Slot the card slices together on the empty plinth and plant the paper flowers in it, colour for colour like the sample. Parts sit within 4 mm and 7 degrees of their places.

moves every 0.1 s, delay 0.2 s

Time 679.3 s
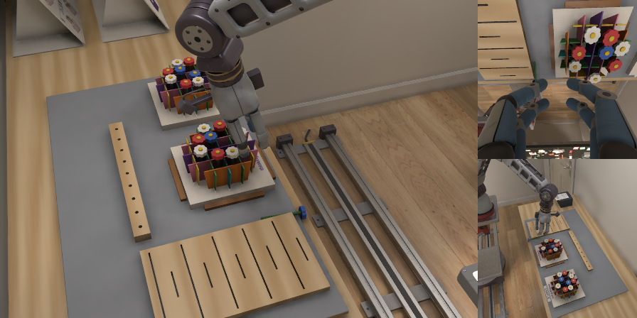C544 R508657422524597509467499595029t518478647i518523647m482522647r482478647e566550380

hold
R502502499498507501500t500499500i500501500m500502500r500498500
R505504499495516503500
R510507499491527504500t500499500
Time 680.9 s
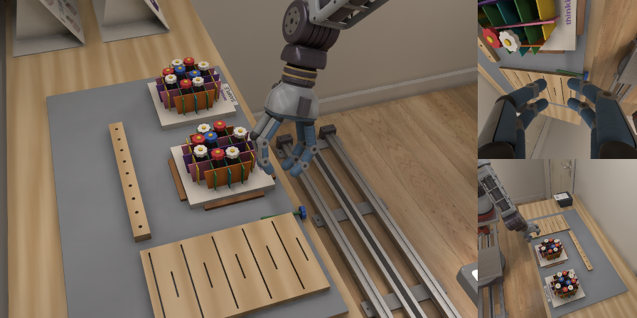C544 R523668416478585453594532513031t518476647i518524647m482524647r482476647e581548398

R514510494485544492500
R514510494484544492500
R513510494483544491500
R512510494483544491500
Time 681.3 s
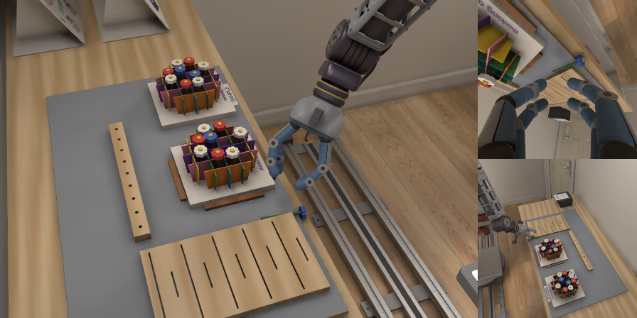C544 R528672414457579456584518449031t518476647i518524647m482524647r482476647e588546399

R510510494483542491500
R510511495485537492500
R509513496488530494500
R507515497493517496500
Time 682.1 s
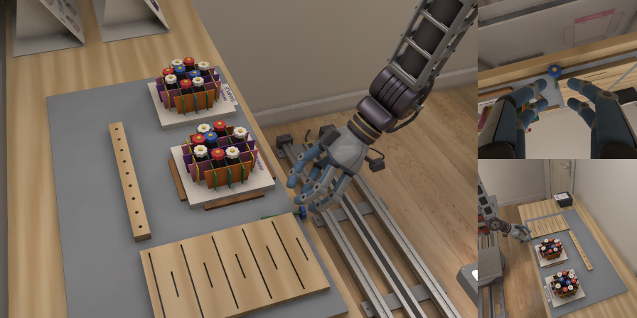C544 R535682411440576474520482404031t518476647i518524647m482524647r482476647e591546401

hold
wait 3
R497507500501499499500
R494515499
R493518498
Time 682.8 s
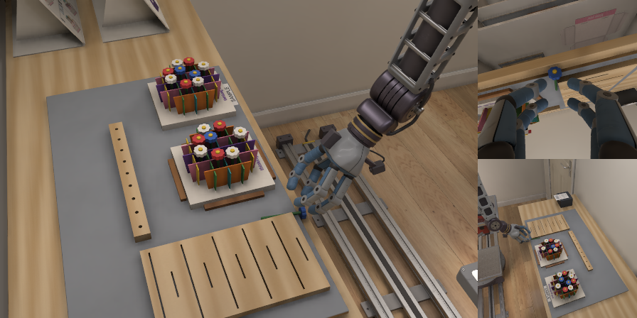C544 R535683411440576474519483403031t518476647i518524647m482524647r482476647e591546402

R495515498
R498509498
R499503499
Rt500499500
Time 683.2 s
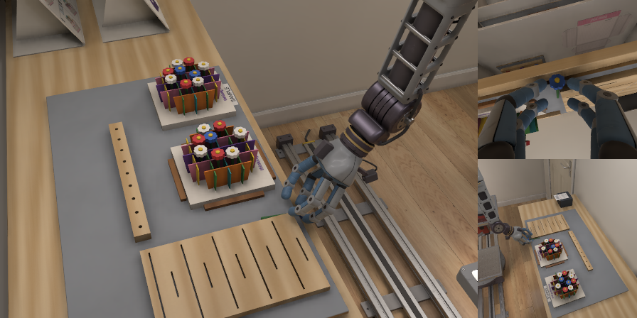C544 R532689411441576474520483403031t518477647i518524647m482524647r482476647e586551405

Rt500502500i500497500m500498500r500502500
Rt500505500i500494500m500494500r500505500
Rt500509500m500491500r500509500
Rt500505500i500494500m500495500r500507500
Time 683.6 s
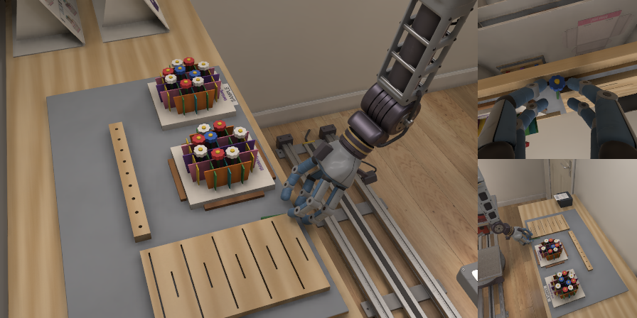C544 R532689410441576475520483403029t518477647i518522647m482523647r482477647e586551405

Rt500499500i500499500m500494500r500505500
Rt500502500i500497499m500498500r500501500
Rt500503499m500498499r500501499
Ri500497499
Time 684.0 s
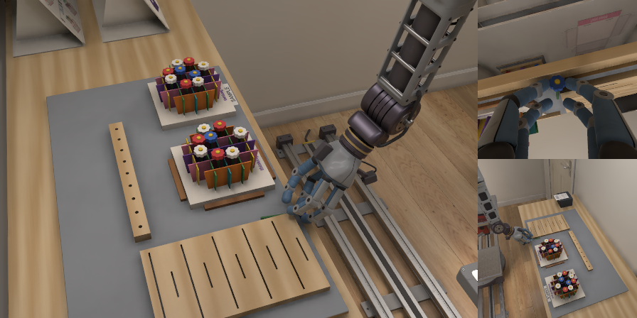C544 R532689410441576475520483403022t518481647i518519648m482516647r482484647e586551405

hold
hold
hold
hold
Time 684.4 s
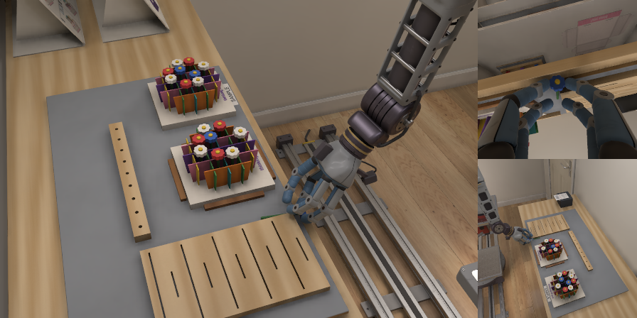C544 R532689410441576475520483403021t518482647i518519647m482515646r482485646e586551405

R500492500
R500482500
R498473501500499500500
R496472503502495502500
R494477505509483507500
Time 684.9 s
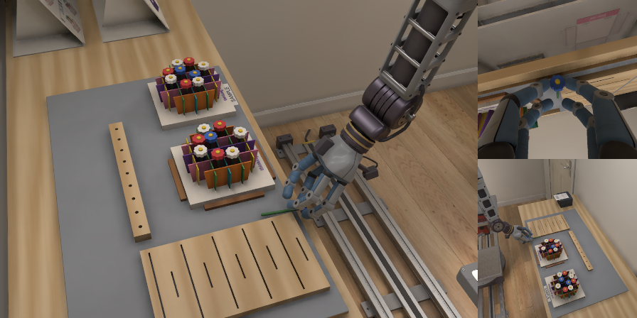C544 R532685410441576475520483403020t518483647i518519647m482515646r482485646e587549403

R493485506516471513500
R492490507520463516500
R491491508522461518500
R490492508522461519500
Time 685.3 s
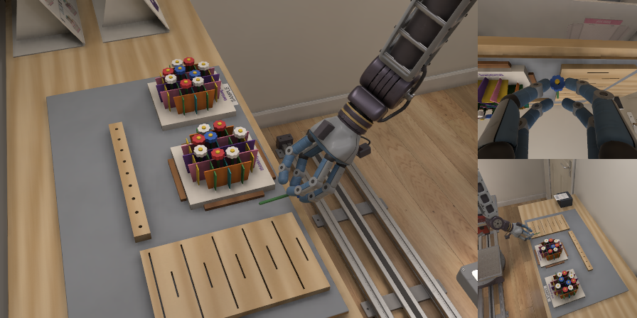C544 R530677412440574469547501412020t518483647i518519647m482515646r482485646e591545399

R489492508522461519500
R489492509521461519500
R488492509521461519500
R488492509521462519500
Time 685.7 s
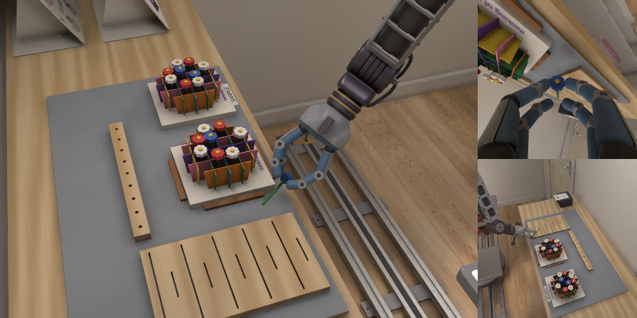C544 R526673415441569458580540454020t518483647i518519647m482515646r482485646e590547403

R488491508521462520500
R488491509520461520500
R488491509519461521500
R488491509519461521500
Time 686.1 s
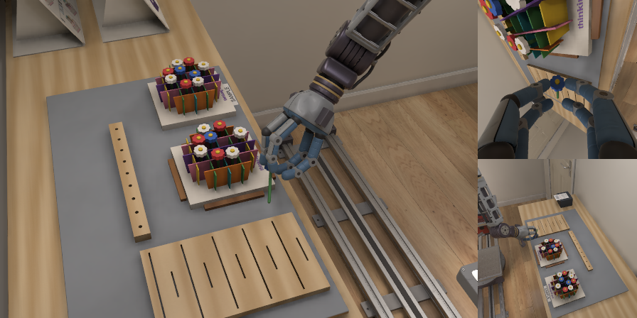C544 R521669418448568448574566513020t518483647i518519647m482515646r482485646e587551406

R488491508518461521500
R487490509517460521500
R487491509516460521500
R487491509516460521500
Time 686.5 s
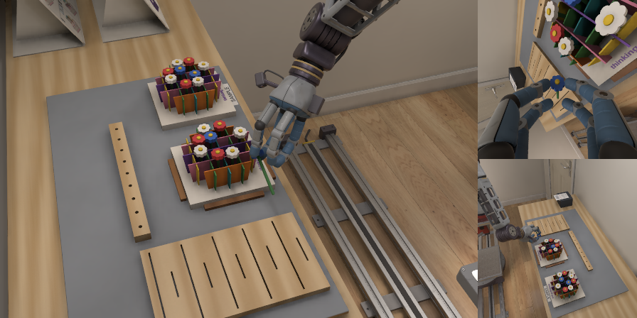C544 R516666421460569440531572562020t518483647i518519647m482515646r482485646e583554407

R487491508515460520500
R487490509514459520500
R487490508513458520500
R486490509512457520500
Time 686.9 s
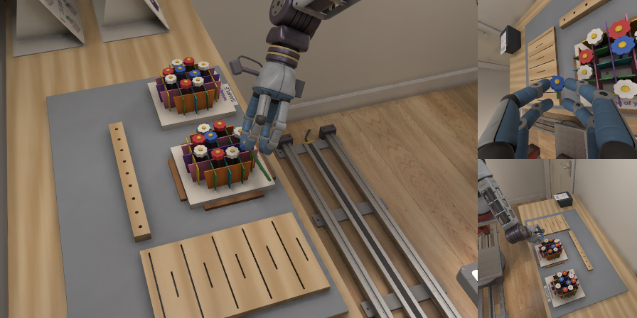C544 R512662425475573437471557577020t518483647i518519647m482515646r482485646e578558408

R486489508511457519500
R486490509510457518500
R486489508509456517500
R485490509507455516500
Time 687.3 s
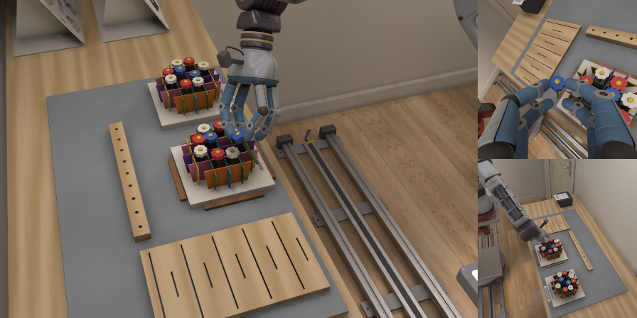C544 R507658428492579439419530550020t518483647i518519647m482515646r482485646e571563408

R486490508506455515500
R488494507504458513500
R490498505503464511500
R493506504502477506500
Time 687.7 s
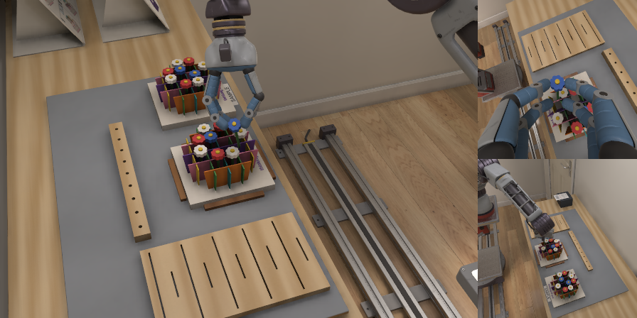C544 R502654432509585448400507494020t518483647i518518647m482515646r482485646e564569407

R496511502
R498510501
R499504501500500501500
hold
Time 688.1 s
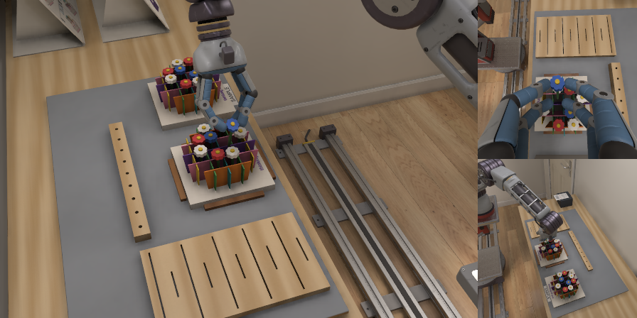C544 R499656433517587453406501467020t518483647i518518647m482515646r482485646e559574406

hold
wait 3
R499507503
R498513506501501500500
R498512508507501502500
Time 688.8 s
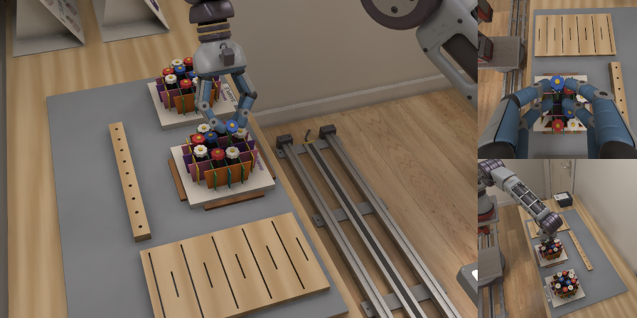C544 R499657434516587453406500467020t518483647i518518647m482515646r482485646e559574406

R498505508515500505500
R498499508523500507500
R497498508528500509500
R497496506531500510500
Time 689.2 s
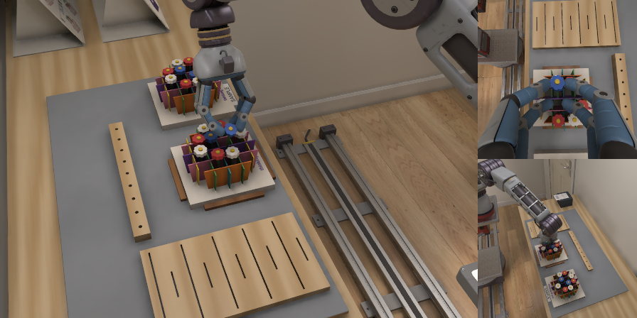C544 R498661437513591462405500468019t518483647i518518647m482515646r482485646e559572405

R498496506531500510500
R499497505531500510500
R499496505529499509500
R498497502524499508500
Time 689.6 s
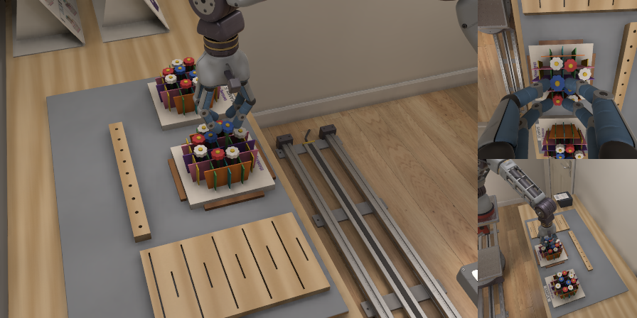C544 R497660441500600500405500468019t518483647i518518647m482515646r482485646e566556393

R499498501516500506500
R501497497503500501500
R502495495493500497500
R501491495491500497500
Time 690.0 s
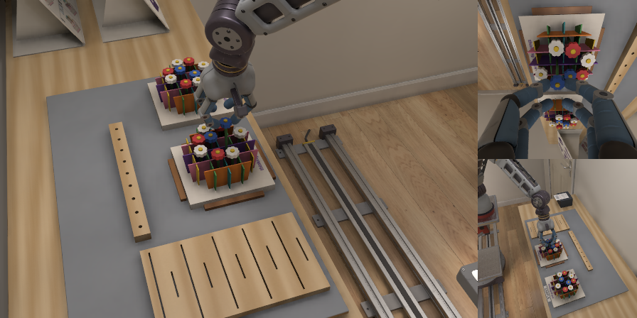C544 R496659443489594532405500468019t518483647i518518647m482515646r482485646e571548383

R501488496494500498500
R501486497497500499500
R500488498
R500492499
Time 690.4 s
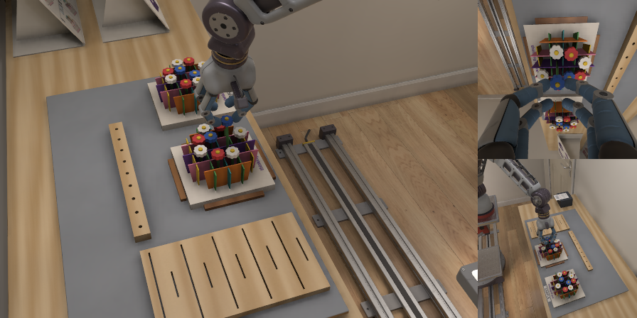C544 R497656441492597524405500468019t518483647i518518647m482515646r482485646e571547384

hold
hold
hold
hold
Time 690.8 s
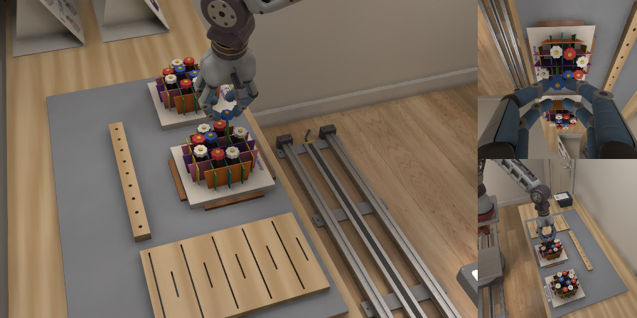C544 R497652440492597523405500468019t518483647i518518647m482515646r482485646e572546383

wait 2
R500507501
R500515501
R500522502
R499522502
R499521501
R500520500
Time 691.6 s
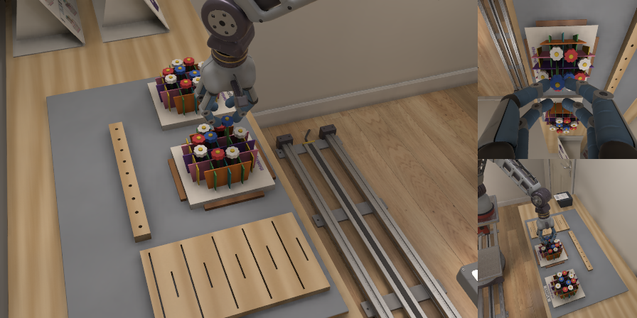C544 R497657441492597523405500468019t518483647i518518647m482515646r482485646e571548384

R500517500
R500513500
R500508500
R500506500
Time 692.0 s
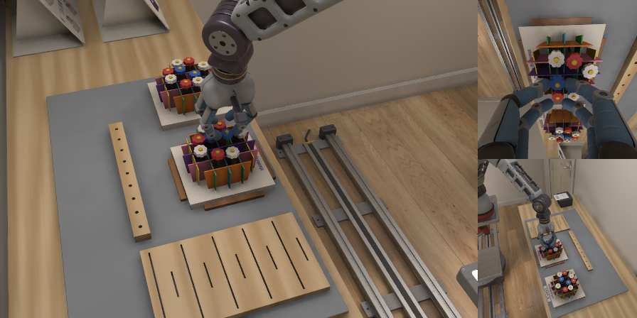C544 R497665441492597523405500468019t518483647i518518647m482515646r482485646e568551386

hold
R500501500
hold
hold
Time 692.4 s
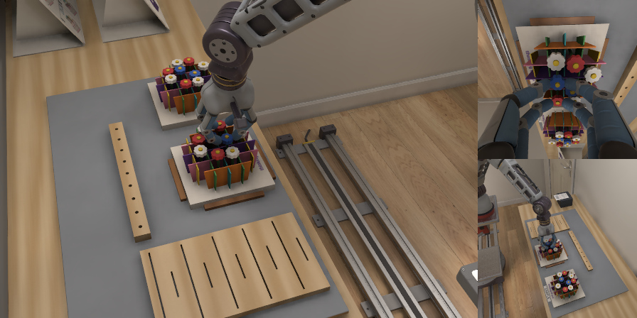C544 R496668441492597523405500468019t518483647i518518647m482515646r482485646e567552387

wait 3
R501501499502500501500
R502503497503500502500
R502504497503500502500
R501504499
R500503500
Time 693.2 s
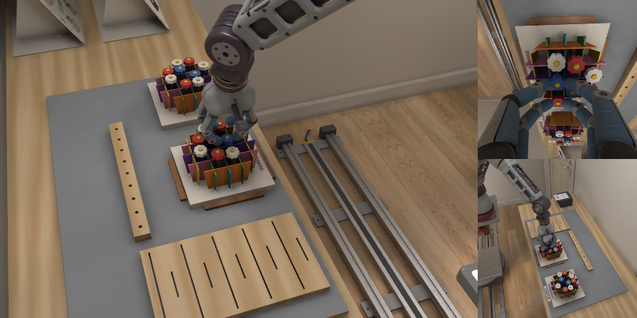C544 R497668441491596525405500468019t518483647i518518647m482515646r482485646e567552386

hold
hold
hold
Rt500501500i500499500
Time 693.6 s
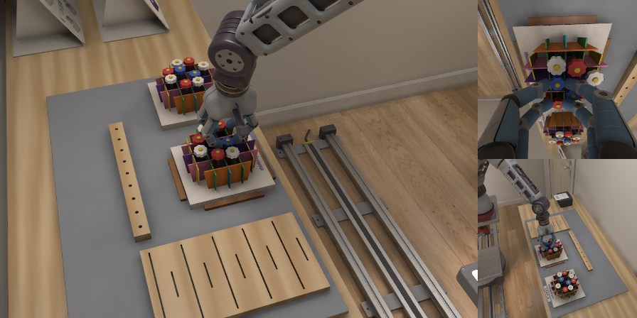C544 R497670440490596527405499468019t518483647i518518647m482515646r482485646e567552386

Rt500501500i500499500
Rt500499500i500501500m500501500r500499500
hold
Rt500498500i500502500m500502500r500498500
Rt500498500m500502500r500498500
Rt500496500i500504500m500504500r500496500
Rt500497500i500502500m500505501
Rr500496501
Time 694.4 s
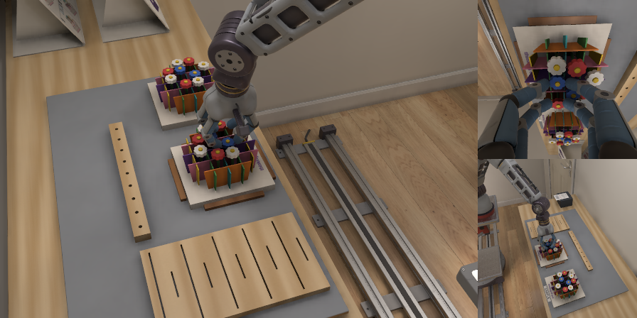C544 R497670440490596527405499468024t518481647i518521647m482517646r482483646e567552386

hold
hold
Ri500500499m500501500r500499500
Rr500499500
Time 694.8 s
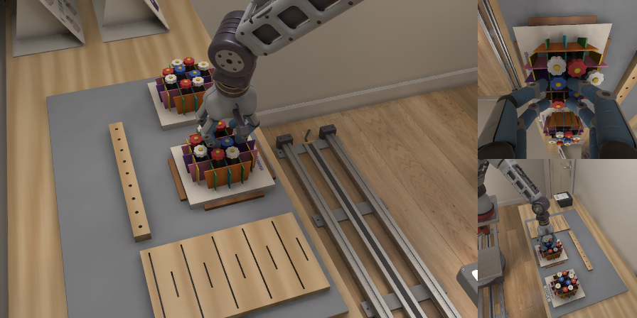C544 R497670440490596527405499468028t518478647i518522647m482521647r482479646e567552386

hold
hold
hold
R500491500
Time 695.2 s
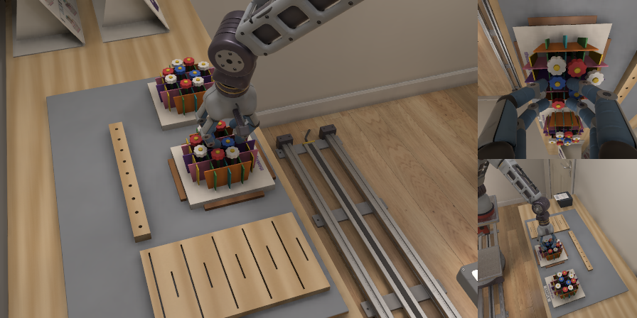C544 R497670440490596527405499468028t518478647i518522646m482522647r482478647e567552386

R499481500499500500500t500498500i500501500m500502500r500498500
R495469499495500499500t500495500i500505500m500505500r500495500
R489463497491500497500t500492500i500508500m500509500r500491500
R481458495484500494500t500491500i500510500m500510500r500490500
